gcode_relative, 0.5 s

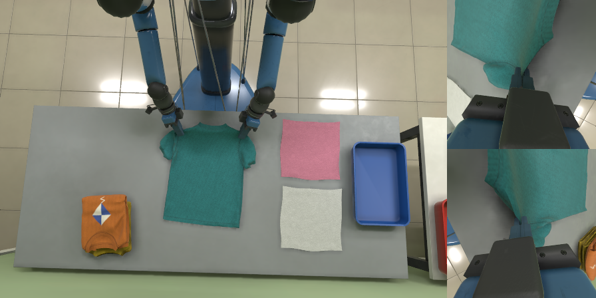R 290 -128 36, 54 32 -78, 83 -3 56, 3. L 292 133 35, 53 -33 -78, -84 -9 -53, 6. Base. Camera 600 58 1452, -17 0 -99, -3 100 1

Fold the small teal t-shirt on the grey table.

T1 G91 G1 X-1.3 Y0.0 Z0.5 A0.0 B0.0 C0.5 S30.1
T2 G91 G1 X-1.0 Y-0.1 Z0.4 A0.0 B0.0 C0.0 S29.8
